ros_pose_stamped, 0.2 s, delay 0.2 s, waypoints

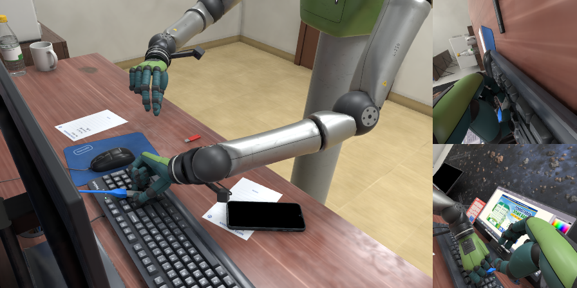R 609 109 176, 26 65 -72, 38 61 69, 25, tips 15 27 124, 24 67 125, 6 66 125, -10 40 66, -21 39 59. L 698 211 25, 84 -3 -54, 9 99 8, 5, tips 18 -32 106, 19 -60 108, 7 -44 67, -10 -40 59, -21 -40 54. Camera 761 808 558, -33 -76 -56, -92 38 4
right_pose: {position: {x: 0.6092, y: 0.1090, z: 0.1757}, orientation: {x: 0.231, y: 0.897, z: 0.374, w: 0.047}}
right_gripper: {position: 0.0249}
right_thumb: {thumb_x: 0.0150, thumb_y: 0.0269, thumb_z: 0.1244}
right_index: {index_x: 0.0238, index_y: 0.0672, index_z: 0.1254}
right_middle: {middle_x: 0.0060, middle_y: 0.0665, middle_z: 0.1254}
right_ring: {ring_x: -0.0096, ring_y: 0.0404, ring_z: 0.0662}
right_little: {little_x: -0.0209, little_y: 0.0388, little_z: 0.0593}
left_pose: {position: {x: 0.6984, y: 0.2107, z: 0.0246}, orientation: {x: 0.057, y: 0.877, z: 0.013, w: 0.477}}
left_gripper: {position: 0.0045}
left_thumb: {thumb_x: 0.0178, thumb_y: -0.0324, thumb_z: 0.1061}
left_index: {index_x: 0.0186, index_y: -0.0603, index_z: 0.1079}
left_middle: {middle_x: 0.0065, middle_y: -0.0435, middle_z: 0.0666}
left_ring: {ring_x: -0.0096, ring_y: -0.0402, ring_z: 0.0591}
left_little: {little_x: -0.0211, little_y: -0.0396, little_z: 0.0537}

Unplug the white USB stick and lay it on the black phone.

right_pose: {position: {x: 0.6095, y: 0.1099, z: 0.1756}, orientation: {x: 0.223, y: 0.899, z: 0.375, w: 0.047}}
right_gripper: {position: 0.0246}
right_thumb: {thumb_x: 0.0150, thumb_y: 0.0270, thumb_z: 0.1244}
right_index: {index_x: 0.0238, index_y: 0.0671, index_z: 0.1256}
right_middle: {middle_x: 0.0060, middle_y: 0.0664, middle_z: 0.1255}
right_ring: {ring_x: -0.0097, ring_y: 0.0406, ring_z: 0.0662}
right_little: {little_x: -0.0214, little_y: 0.0388, little_z: 0.0600}
left_pose: {position: {x: 0.6961, y: 0.2101, z: 0.0438}, orientation: {x: 0.057, y: 0.877, z: 0.013, w: 0.477}}
left_gripper: {position: 0.0000}
left_thumb: {thumb_x: 0.0182, thumb_y: -0.0351, thumb_z: 0.1038}
left_index: {index_x: 0.0193, index_y: -0.0549, index_z: 0.1050}
left_middle: {middle_x: 0.0066, middle_y: -0.0446, middle_z: 0.0629}
left_ring: {ring_x: -0.0097, ring_y: -0.0410, ring_z: 0.0575}
left_little: {little_x: -0.0211, little_y: -0.0406, little_z: 0.0517}
